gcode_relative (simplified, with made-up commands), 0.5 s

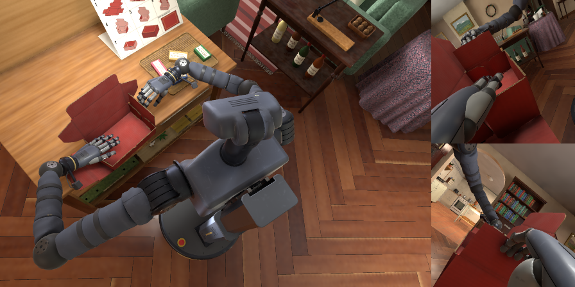R 475 66 897, -21 67 -71, -20 68 70, 66, tips 15 6 124, 21 87 125, 4 87 125, -13 87 122, -27 90 109. L 380 333 792, -3 -35 -93, -32 89 -33, 28, tips 55 -104 74, 27 -143 97, 5 -150 106, -18 -145 97, -40 -123 85. Base. Camera -82 271 1917, 24 -32 -91, -52 -84 16

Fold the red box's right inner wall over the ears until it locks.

T1 G91 G1 X0.0 Y0.4 Z0.3 A0.0 B0.0 C0.0 S65.4
T1 M100 (middle) -1.0 -0.4 1.0
T2 G91 G1 X-0.9 Y0.3 Z-0.5 A0.0 B0.0 C0.0 S30.3
T2 M100 (thumb) -0.3 -0.1 0.8
T2 M100 (little) -1.0 -0.1 -0.1
